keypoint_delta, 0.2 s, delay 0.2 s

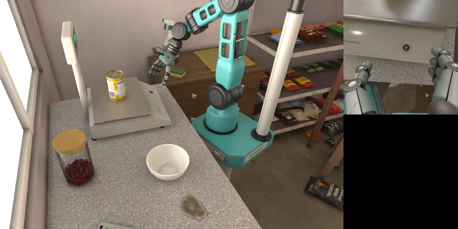R -57 588 1070, -45 87 -22, -44 0 90, 94, tips 0 -55 122, 19 53 124, 0 54 124, -19 53 123. Camera 732, 0 60 80, 100 0 0

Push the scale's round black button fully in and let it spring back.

R503503507502500503503500493t500502501i500499500m500499500r500499500
